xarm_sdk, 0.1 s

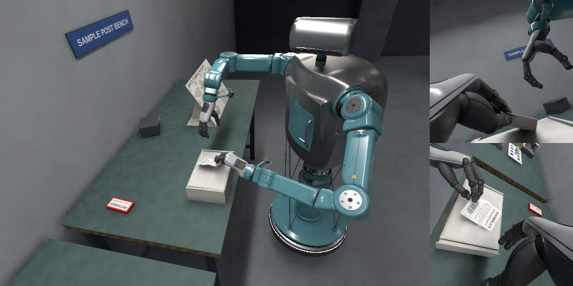R 524 -104 978, -20 -13 -97, 80 55 -24, 68, tips 15 6 125, 21 88 125, 4 88 125. L 534 57 926, 44 -75 -50, -60 17 -78, 0, tips 15 -43 124, 22 -53 125, 4 -54 125. Base. Camera 677 800 1604, -14 -78 -61, -96 25 -10
right.set_servo_cartesian([523.9, -104.3, 978.1, -166.1, -0.1, 124.3])
right.set_gripper_position(598)
right.move_thumb(15.0, 5.7, 124.6)
right.move_index(21.2, 88.0, 125.5)
right.move_middle(4.3, 88.5, 125.0)
left.set_servo_cartesian([533.9, 57.2, 925.7, -122.4, -22.1, -136.3])
left.set_gripper_position(0)
left.move_thumb(14.8, -42.7, 123.6)
left.move_index(21.6, -52.8, 125.1)
left.move_middle(3.9, -53.6, 124.9)
base.move(0.0, 0.0, 0.0)

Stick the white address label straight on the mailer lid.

right.set_servo_cartesian([523.9, -104.3, 978.0, -166.1, -0.1, 124.3])
right.set_gripper_position(603)
right.move_thumb(15.2, 5.5, 124.6)
right.move_index(21.2, 87.8, 125.5)
right.move_middle(4.1, 88.2, 125.2)
left.set_servo_cartesian([528.1, 57.5, 907.7, -122.4, -22.1, -136.3])
left.move_thumb(15.5, -48.7, 121.7)
left.move_index(20.9, -48.2, 124.0)
left.move_middle(4.2, -52.5, 124.8)
base.move(0.0, 0.1, 0.0)
